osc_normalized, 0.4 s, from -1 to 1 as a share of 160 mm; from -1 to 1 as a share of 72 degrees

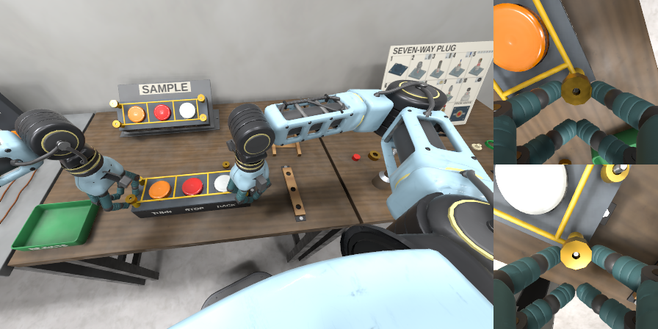R 329 -131 95, 0 0 -100, 16 -99 0, 21, tips 18 -18 131, 19 19 131, -19 8 128, -19 -9 128. L 453 171 95, -1 -1 -100, -72 69 0, 20, tips 19 19 131, 19 -18 131, -19 -5 127, -19 7 127. Base. Camera 121 -30 531, 54 -24 -80, -41 -91 0

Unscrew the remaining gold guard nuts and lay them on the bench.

[0.027, -0.058, 0.003, -0.001, 0.002, 0.434, 0.89, -0.001, 0.003, -0.007, 0.000, -0.007, -0.004, 0.000, 0.000, 0.000, 0.000, 0.000, 0.000, -0.057, 0.032, 0.001, 0.001, 0.001, 0.438, 0.92, 0.000, -0.006, -0.002, 0.000, 0.007, 0.004, 0.000, 0.000, 0.000, 0.000, -0.006, -0.001, 0.000, 0.000, 0.000]
